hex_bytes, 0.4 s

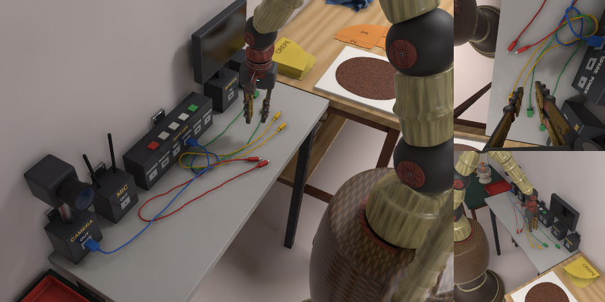R 84 820 963, 2 100 7, -97 0 26, 28. Base. Camera 910, 0 71 71, 100 0 0

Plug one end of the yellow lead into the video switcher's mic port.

5F45BD8FC8697FEC99C99800800800
